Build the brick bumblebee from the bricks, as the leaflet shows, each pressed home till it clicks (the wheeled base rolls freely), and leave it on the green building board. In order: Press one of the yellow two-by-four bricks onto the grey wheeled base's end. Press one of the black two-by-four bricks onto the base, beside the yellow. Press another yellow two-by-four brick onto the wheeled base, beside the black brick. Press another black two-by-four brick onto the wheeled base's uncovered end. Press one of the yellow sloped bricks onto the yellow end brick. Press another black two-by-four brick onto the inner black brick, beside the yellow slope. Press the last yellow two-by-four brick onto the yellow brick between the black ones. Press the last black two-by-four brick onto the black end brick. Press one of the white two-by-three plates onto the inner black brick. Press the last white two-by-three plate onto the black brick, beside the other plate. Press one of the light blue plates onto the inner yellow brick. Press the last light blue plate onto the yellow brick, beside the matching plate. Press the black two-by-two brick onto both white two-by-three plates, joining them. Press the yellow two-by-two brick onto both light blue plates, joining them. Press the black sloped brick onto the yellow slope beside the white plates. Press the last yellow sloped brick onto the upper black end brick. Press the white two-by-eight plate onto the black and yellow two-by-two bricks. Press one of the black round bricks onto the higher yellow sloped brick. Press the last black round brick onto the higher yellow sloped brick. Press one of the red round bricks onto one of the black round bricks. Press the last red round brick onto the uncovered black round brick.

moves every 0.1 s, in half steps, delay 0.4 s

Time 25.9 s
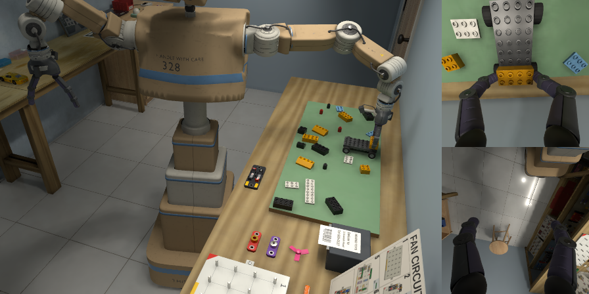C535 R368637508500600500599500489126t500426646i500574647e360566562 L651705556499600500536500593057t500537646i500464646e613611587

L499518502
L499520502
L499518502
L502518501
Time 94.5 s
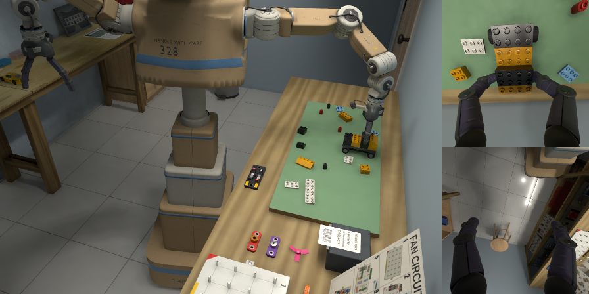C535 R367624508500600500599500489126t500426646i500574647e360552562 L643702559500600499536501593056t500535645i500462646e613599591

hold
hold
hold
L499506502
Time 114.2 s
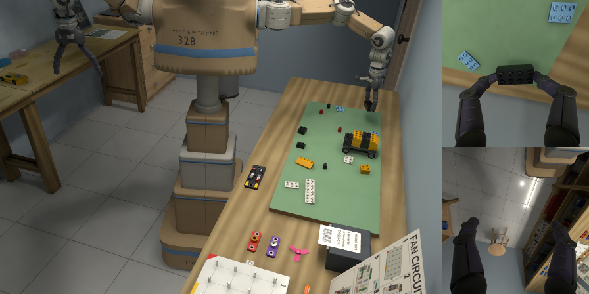C535 R381623536500600500599500489126t500426646i500574647e373552589 L664696618505600500506499600057t500537646i500464646e620601642

L432496408499516502500
L431498410499516502500
L432496408499516502500
L439496417499514502500
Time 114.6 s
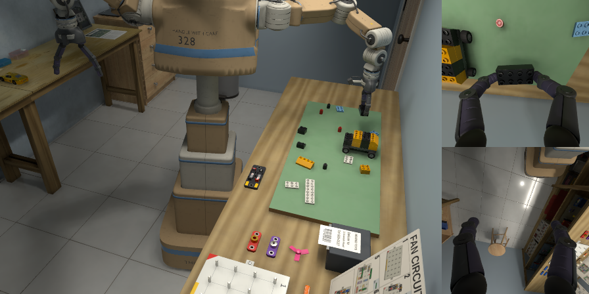C535 R381623536500600500599500489126t500426646i500574647e373552589 L650692597505600500518499598057t500537646i500464646e622600638

L449498433497512501500
L465502456497508501500
L481504478
L492504494
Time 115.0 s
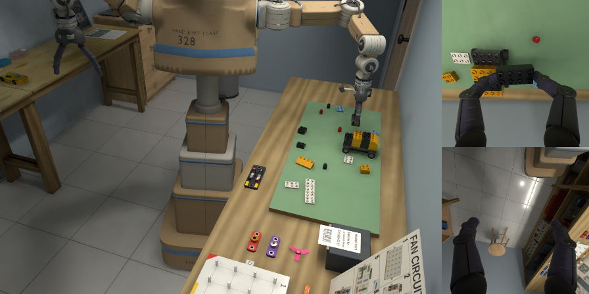C535 R381623536500600500599500489126t500426646i500574647e373552589 L635692576504600500530499595057t500537646i500464646e625600624

hold
L497498501
hold
hold
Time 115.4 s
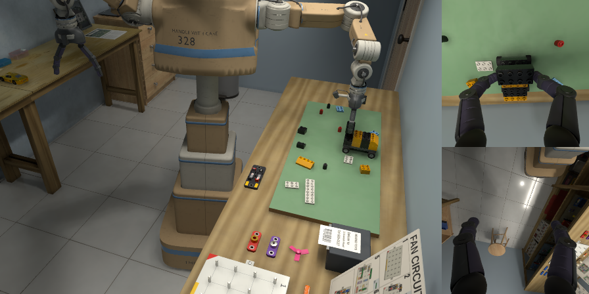C535 R381623536500600500599500490126t500426646i500574647e373552590 L628693565504600499536500593057t500537646i500464646e626600614

hold
L499490502
L500484504500502500500
L499492506
L499504508501502498500
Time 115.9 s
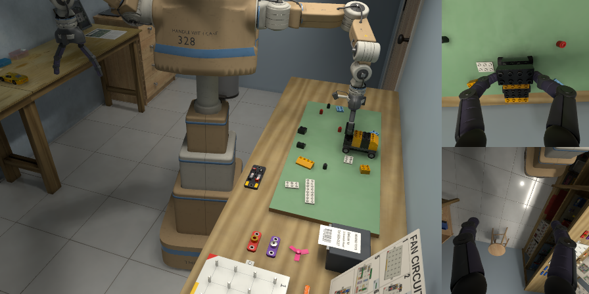C535 R381623536500600500599500489126t500426646i500574647e373552590 L627694565504600499536500593057t500537646i500464646e626600614

L499506506
L499502502
hold
hold
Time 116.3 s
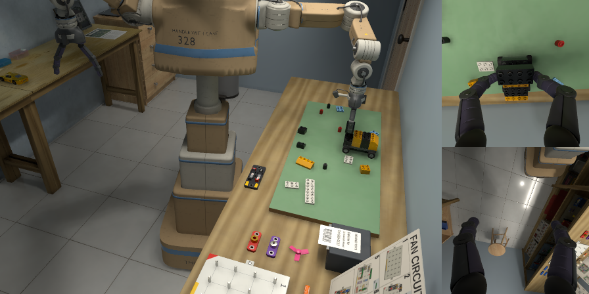C535 R381623536500600500599500489126t500426646i500574647e373552590 L628693566504600499537500593057t500537646i500464646e626600614

hold
L498492504
L498488504
L499494502
L499502502
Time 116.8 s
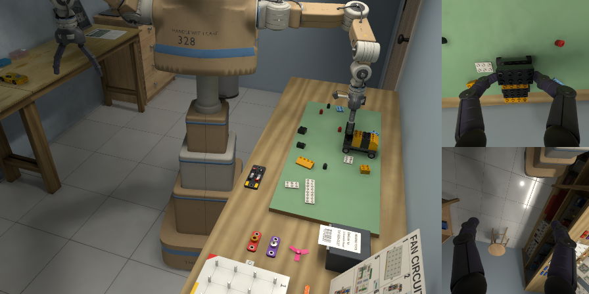C535 R381623536500600500599500490126t500426646i500574647e373552590 L628694566504600499537499593057t500537646i500464646e626600614

L497502503
L497500503
hold
hold
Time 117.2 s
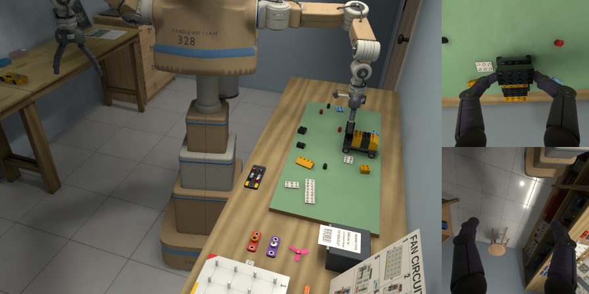C535 R381623536500600500599500489126t500426646i500574647e373552590 L628693566504600499537499593057t500537646i500464646e626600614

hold
L499492502
L499488502
L499494502
L498502504
hold
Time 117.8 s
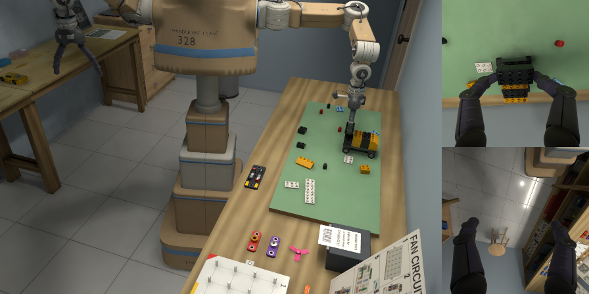C535 R381623536500600500599500490126t500426646i500574647e373552590 L628694566504600499537499593057t500537646i500464646e626600614

L497500501
hold
hold
hold
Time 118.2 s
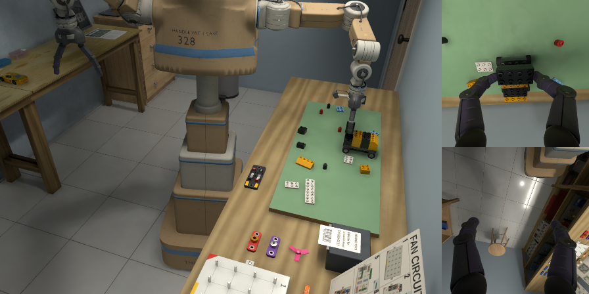C535 R381623536500600500599500489126t500426646i500574647e373552590 L628694566504600499537499593057t500537646i500464646e626600614

L498498499
L499498497
L499502497500498500500
L499508497
L498514499
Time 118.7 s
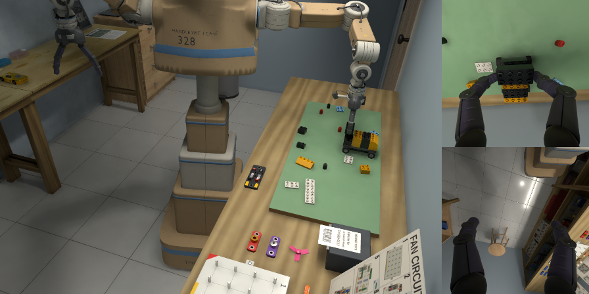C535 R381623536500600500599500489126t500426646i500574647e373552590 L628694566504600499537499593057t500537646i500464646e626600614

L497518501
L498516504
L499510502
L497504501
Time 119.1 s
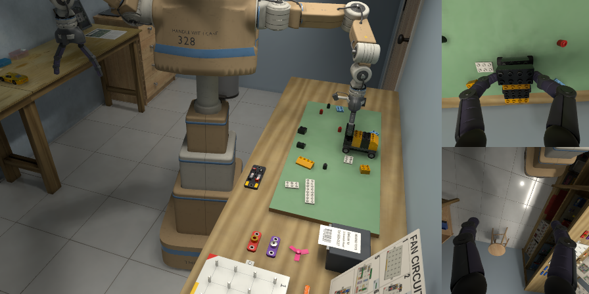C535 R381623536500600500599500489126t500426646i500574647e373552590 L628695565504600499536499593057t500537646i500464646e626600612

hold
hold
hold
hold
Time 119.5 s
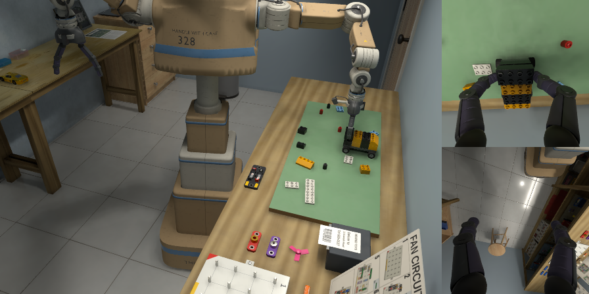C535 R381623536500600500599500490126t500426646i500574647e373552590 L628699565504600499536499593057t500537646i500464646e626600611

L499498502
hold
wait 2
L501498503
L503498503
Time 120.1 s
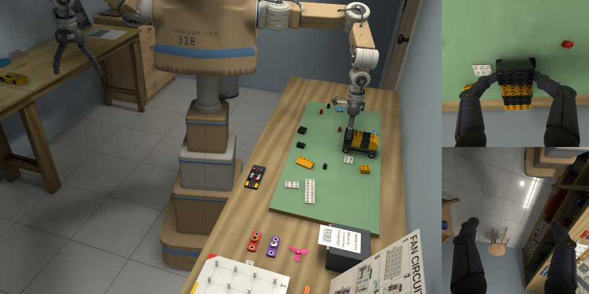C535 R381623536500600500599500489126t500426646i500574647e373552590 L628700565504600499536499593057t500537646i500464646e626600610

L501498503
L501498503
L499500502
hold
L498502504
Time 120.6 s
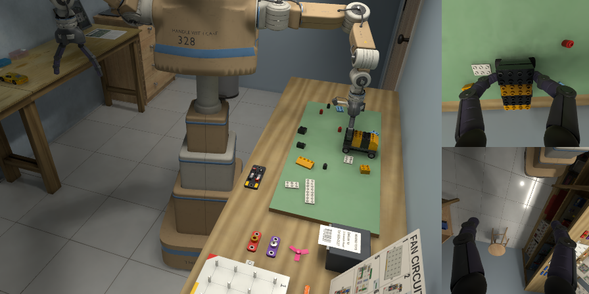C535 R381623536500600500599500489126t500426646i500574647e373552590 L628700565504600499536499593057t500537646i500464646e626600610

L498506504
L498512504
L499518502
L499520502
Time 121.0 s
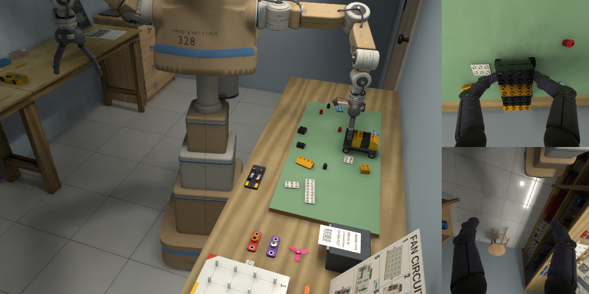C535 R381623536500600500599500489126t500426646i500574647e373552590 L629701565504600499536499593057t500537646i500464646e626601610

L501522503
hold
L501518503
hold
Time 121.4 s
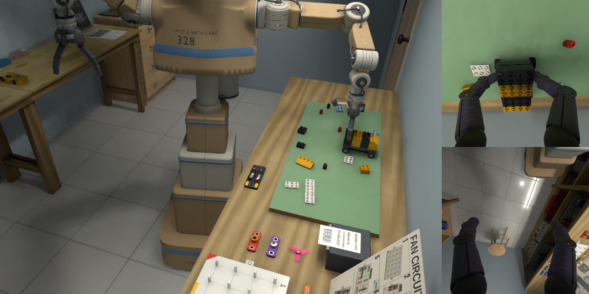C535 R381623536500600500599500489126t500426646i500574647e373552589 L628702565504600499536500593056t500537645i500464646e626601609

hold
L501508503
L501500503t500474494i500537489
Lt500491498i500513498
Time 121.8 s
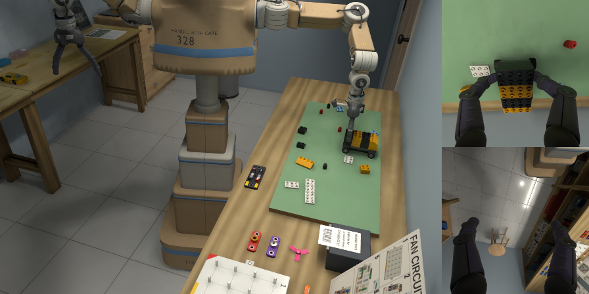C535 R380624536500600500599500489126t500426646i500574647e373552589 L628702565505600499536499593056t500537645i500464646e625601609

Lt500501500i500499500
L498502504t500503500i500497500
Lt500504500i500496500
Lt500506500i500494500
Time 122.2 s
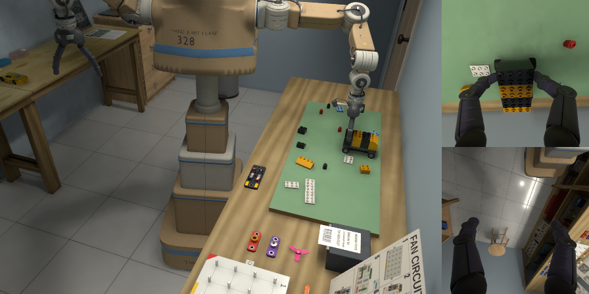C535 R381624536500600500599500490126t500426646i500574647e373552589 L628702565504600499536499593057t500537645i500464646e626601609

Li500495501
Lt500502501i500497501
hold
Li500501500
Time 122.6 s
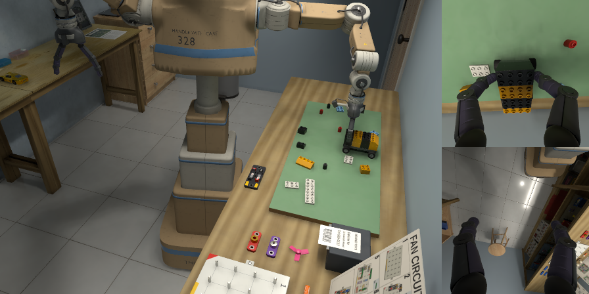C535 R381623536500600500599500489126t500426646i500574647e373552590 L629702565504600499536499593063t500540645i500460646e626601609

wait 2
L499484502
L495470502t500494500i500506500
L484458502t500488500i500512500e498502514
L465452500499498502500t500488500i500512500
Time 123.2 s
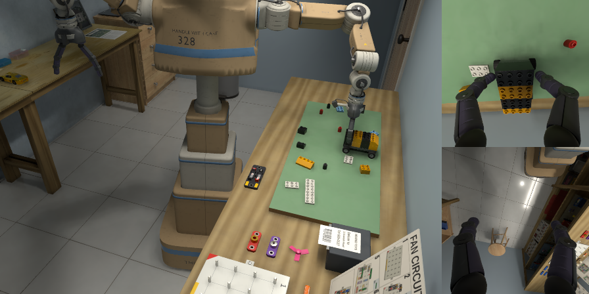C535 R381623536500600500599500489126t500426646i500574647e373552590 L629703565504600499536499593071t500544646i500456647e626601609

L429466492499494502500t500488500i500512500
L398488487502492501500t500487500i500512500
L387496478502494501500t500487500i500512500
L385498468501494503500t500494500i500512500
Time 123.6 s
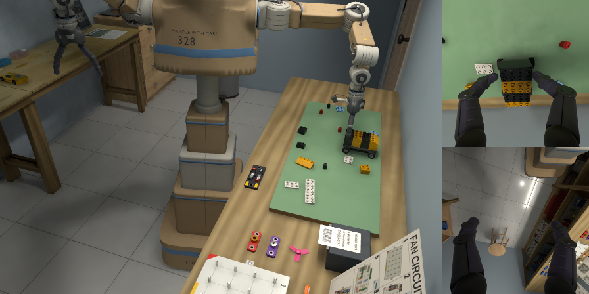C535 R381623536500600500599500490126t500426646i500574647e373552590 L626696564504600499536500593056t500536646i500463647e626600612

L392498462501492503500t500495500i500505500
L396496453501492503500t500498499
L399496441501492503500t500492498i500507498e459500387
L408496432501492503500t500499500i500501500
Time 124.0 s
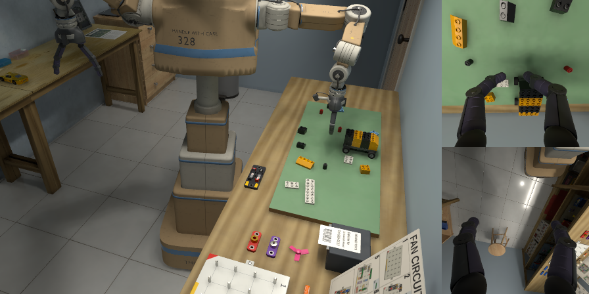C535 R381623536500600500599500489126t500426646i500574647e373552590 L605693560504600499532500595027t500521646i500477647e625601605

L415496420499492502500t500496499i500507498
L423498417498494504500t500502501i500499501e434496409
L432498408498494504500e427492414
L443496402499492502500e421494423
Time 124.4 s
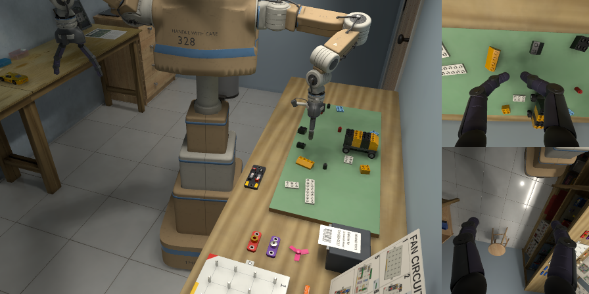C535 R381623536500600500599500489126t500426646i500574647e373552590 L583693548503600500526499597015t500515645i500484646e619602583

L452504397499492502500i500499500
L462516399497494501500
L473536418497494501500
L483548440497496501500
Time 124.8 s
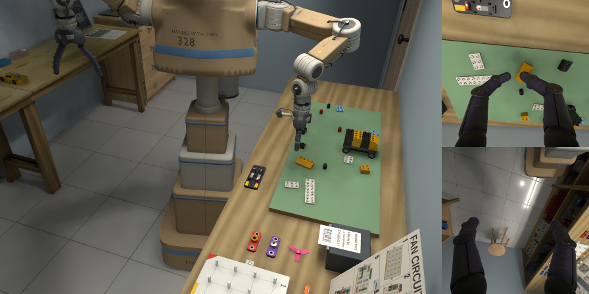C535 R381623536500600500599500489126t500426646i500574647e373552590 L567694528501600501521499598015t500516646i500484647e604601562

L494544469
L500532491
L504516502
L503504503
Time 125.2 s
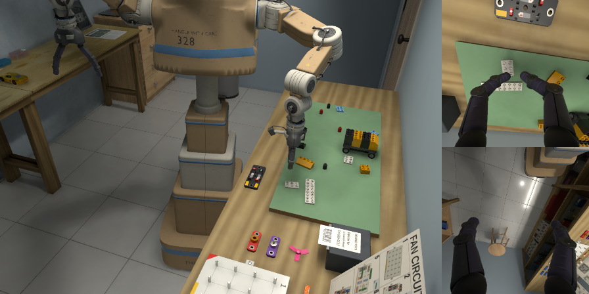C535 R381623535500600500599500489126t500426646i500574647e373552590 L559699508500600501515499599016t500517646i500484646e586604549

L503500503
hold
hold
hold
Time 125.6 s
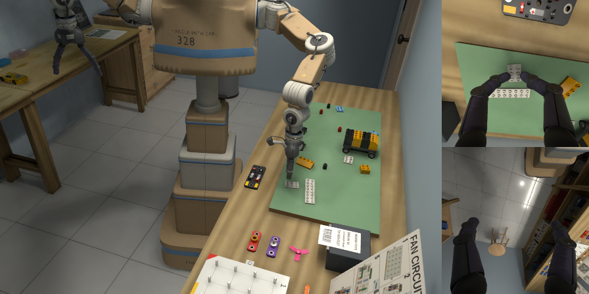C535 R381623536500600500599500489126t500426646i500574647e373551590 L558705505500600500515500599016t500517646i500484646e580609547

hold
hold
L502498505
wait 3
L506498501500498500500
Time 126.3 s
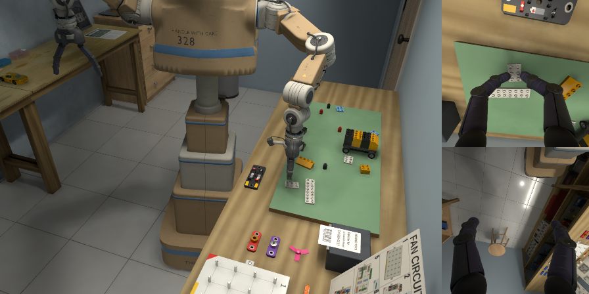C535 R381623536500600500599500489126t500426646i500574647e373552590 L559706505500600500515500599016t500517646i500484646e581609547

L509502500
L509508500500498500500
L508512501
L504520502
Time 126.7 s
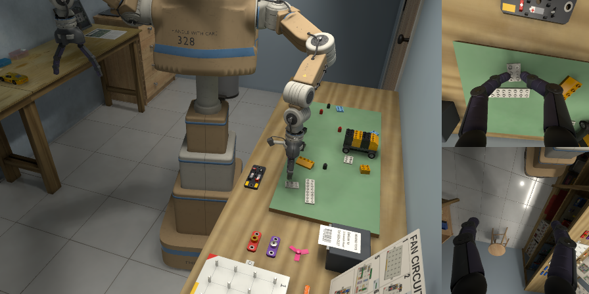C535 R381623536500600500599500489126t500426646i500574647e373552590 L559706505500600500515500599016t500517646i500484646e581609547

L501526503
L501524503
L501516503
hold
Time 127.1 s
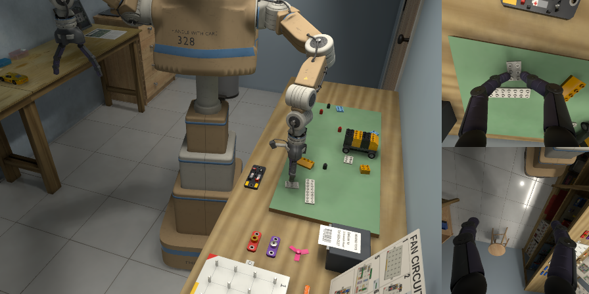C535 R381623536500600500599500489126t500426646i500574647e373552590 L561708505500600500514500599016t500517646i500484646e581610547

hold
hold
Lt500495500i500504500
hold
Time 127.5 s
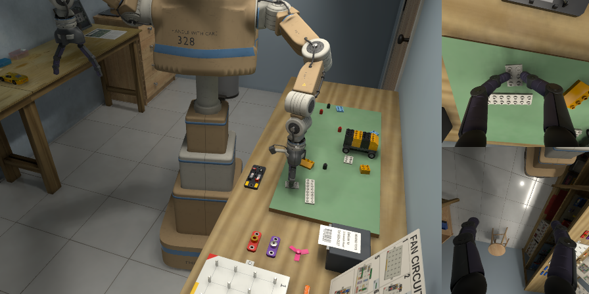C535 R381623536500600500599500489126t500426646i500574647e373552590 L561714505500600500514500599016t500517646i500484646e579614547

Lt500494500i500505500
Lt500494500i500505500
Lt500494500i500501500
Lt500494499i500500499
Lt500490495i500516493
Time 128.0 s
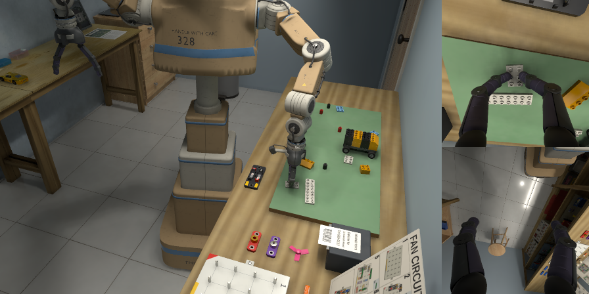C535 R381623536500600500599500489126t500426646i500574647e373552590 L561714505500600500514500599011t500513646i500486647e579614547

Lt500482489i500530484
Lt500481489i500533483
Lt500486493i500524489
Lt500483491i500528486
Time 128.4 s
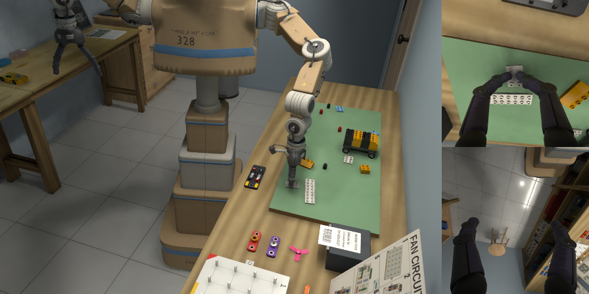C535 R381623536500600500599500489126t500426646i500574647e373552590 L561713505500600500514500599006t500508647i500485647e579614547

Lt500481489i500532483
Lt500486493i500524489
L500496504t500484491i500528486
L500484504t500480489i500532483
L503468503500502500500t500481490i500530484
L511440509500512500500t500486493i500523489e524458504
L526418520500524500500e543442511
L552414535500542500500t500485492i500526487e565442527
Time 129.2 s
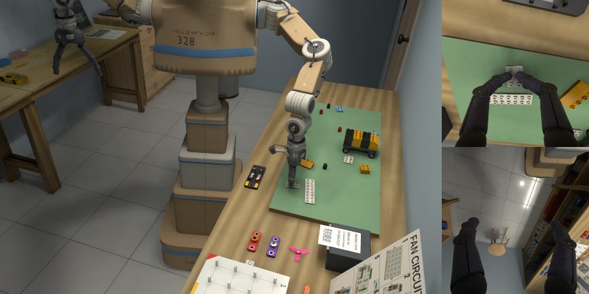C535 R381623536500600500599500489126t500426646i500574647e373552590 L561713505500600500514500599006t500509646i500486647e579614547

L578426551502556501500t500482490i500530484e576446545
L595450563502562501500t500479488i500533481
L602468566502564501500t500476486i500537478
L606482567503566499500t500474484i500540474
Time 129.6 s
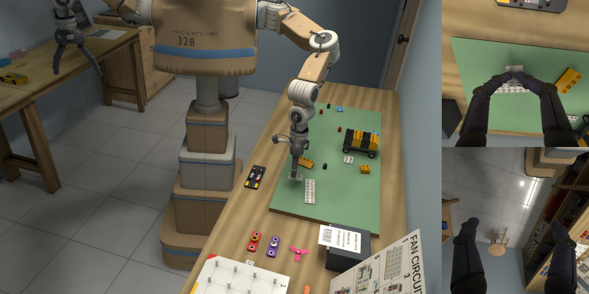C535 R381623536500600500599500490126t500426646i500574647e373552590 L564702506500600499523501597006t500509646i500486647e586606549

L604492567501564498500t500471481i500544470
L604496567500562500500
L606496567502564501500
L604498567501564498500
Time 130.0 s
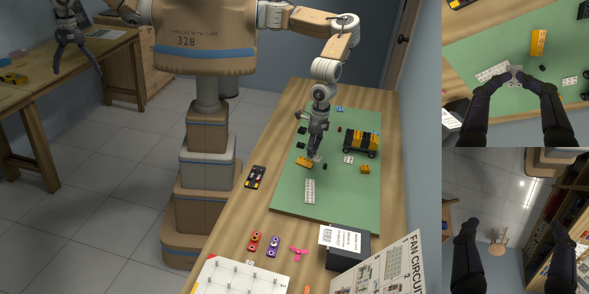C535 R381623536500600500599500490126t500426646i500574647e373552590 L583690519499600499563501578006t500509646i500486647e605597563

L604498567501564498500
L604496567501564498500
L600498565501562498500
L591498561501558498500
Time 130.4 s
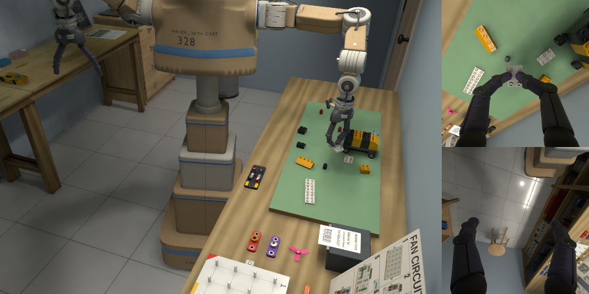C535 R381623536500600500599500490126t500426646i500574647e373552590 L607690533499600500592501539006t500508646i500486648e618597581

L579496553499550497500
L554500535499536497500
L528504517501520498500
L510504507t500474483i500541472
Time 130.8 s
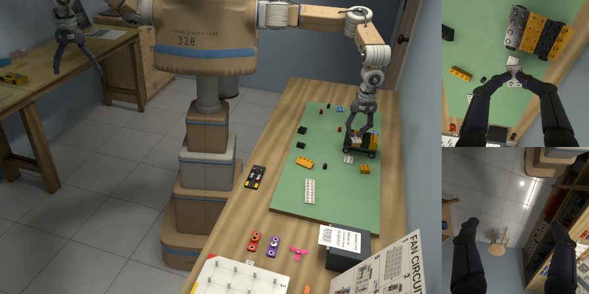C535 R381623536500600500599500489126t500426646i500574647e373552590 L630690547499600500600501492006t500508646i500486648e623600596

L501500503t500479488i500534480
Lt500485492i500526487
Lt500487493i500524488
hold
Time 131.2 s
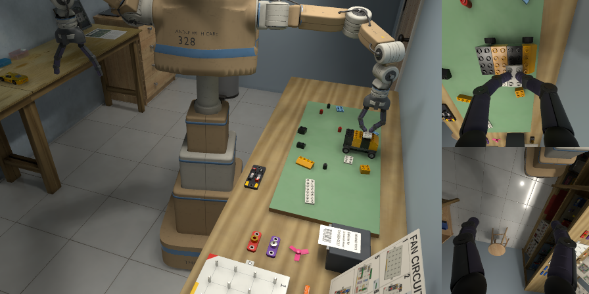C535 R381623536500600500599500489126t500426646i500574647e373552590 L643691555499600501594501465006t500508646i500486648e624601601

hold
hold
hold
L497496501
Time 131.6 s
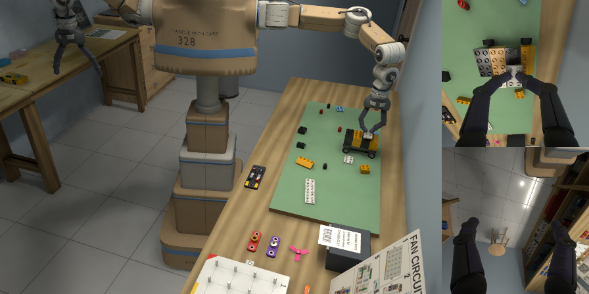C535 R381623536500600500599500490126t500426646i500574647e373552590 L643691556499600501593501465006t500508646i500486648e624601601

L496496500
hold
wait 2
L497496503499500502500
L495498502500500504500
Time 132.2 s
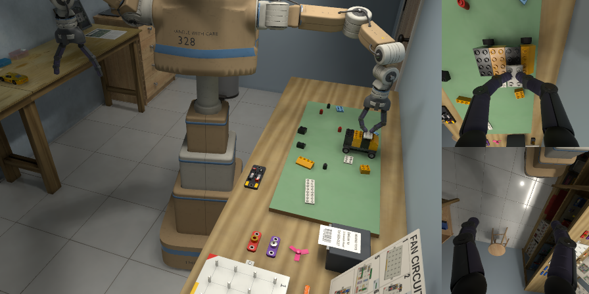C535 R381623536500600500599500489126t500426646i500574647e373552590 L643691555499600501594501465006t500509646i500486647e624601600

L496502500
L497506501501500503500
L497508501
L497506503
L497502503
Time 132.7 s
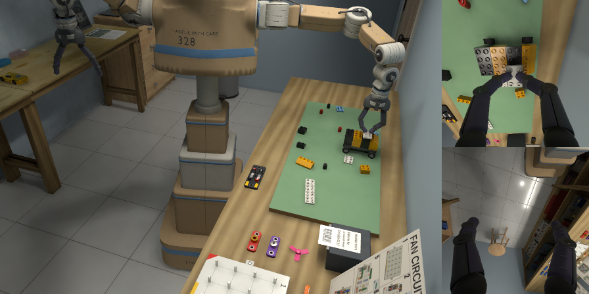C535 R381623536500600500599500489126t500426646i500574647e373552590 L642691555498600501594502465006t500509646i500486647e624601600

L498500504
hold
hold
hold
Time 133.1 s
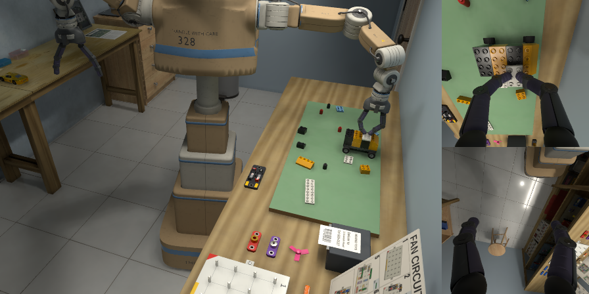C535 R381623536500600500599500490126t500426646i500574647e373552590 L642694555496600501593504465006t500509646i500486647e624601598

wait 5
L501498503
hold
hold
L498498504
L498500504
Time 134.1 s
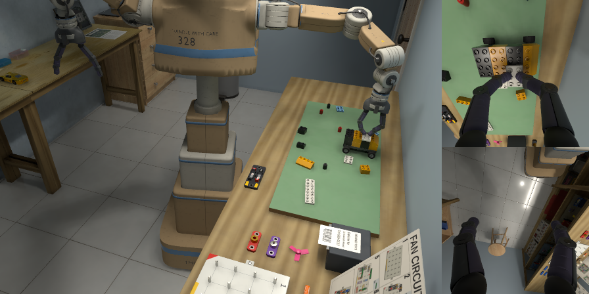C535 R381623536500600500599500489126t500426646i500574647e373552590 L642694555496600501593504465006t500509646i500486647e624601598

L497502501
L497504501
L497506501t500483492i500528486
L499510502t500480490i500532483
L499512502t500478487i500535479
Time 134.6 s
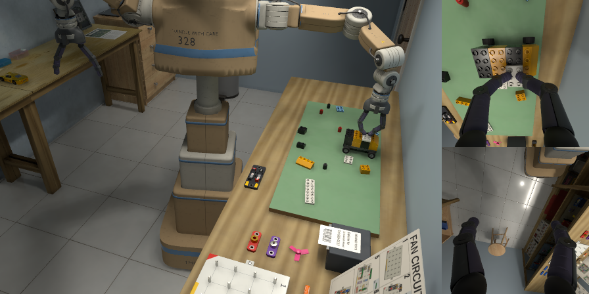C535 R381623536500600500599500490126t500426646i500574647e373552590 L642695555496600501593504465006t500509646i500486647e624601598

L499510502t500475485i500539475
Lt500472483i500542472
Lt500471482i500544470
hold
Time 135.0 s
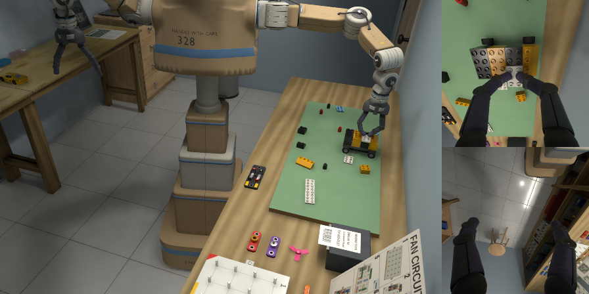C535 R381623536500600500599500489126t500426646i500574647e373552590 L642696555496600501593504465006t500509646i500486647e624601597

hold
L502502501
L502496501t500472482i500543470
Lt500479488i500535479
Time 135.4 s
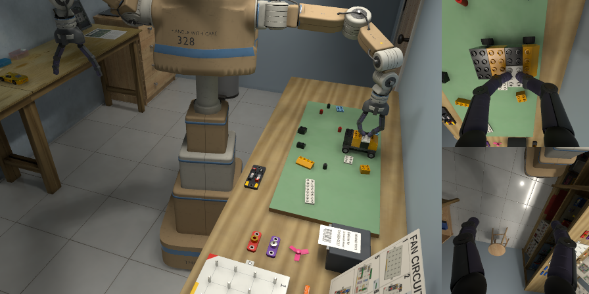C535 R381623536500600500599500489126t500426646i500574647e373552589 L642696555496600501593504465006t500509646i500486647e624601597

L497496503t500494496i500516492
L497494503500500500500t500505500i500501499
Lt500507500i500499499
Lt500507501i500497500
